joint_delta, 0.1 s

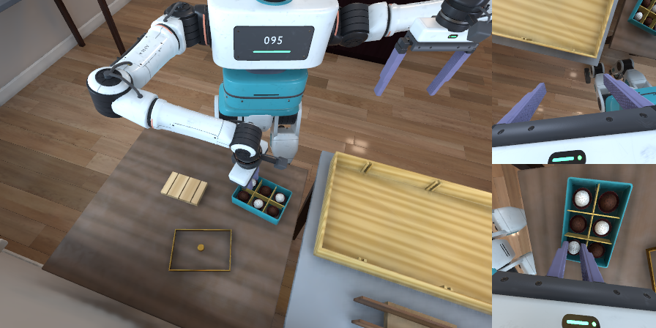R joints 93 26 -103 103 -80 75 16, 384 -55 42, -15 9 -98, 84 -51 -18, 26. L joints 148 74 -106 122 -54 115 -126, 280 329 309, 0 0 -100, 0 -100 0, 128. Torso joints 320. Base. Camera 774 -105 735, -55 4 -84, 4 100 2

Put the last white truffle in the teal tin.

R525474475551428496589498
